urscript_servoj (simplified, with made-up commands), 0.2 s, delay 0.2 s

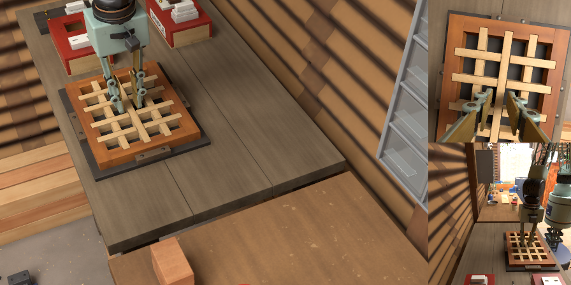R joints -49 47 106 0 26 139, 524 575 57, 0 0 -100, -100 0 0, 31. Torso joints 161. Camera 282 -473 955, 29 65 -70, 91 -41 -1
servoj([-0.8617, 0.8269, 1.8541, 0.0003, 0.4599, 2.4309])
rq_move(210)
set_torso([0.161])

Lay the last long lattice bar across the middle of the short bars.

servoj([-0.8624, 0.7060, 1.8850, 0.0004, 0.5528, 2.4316])
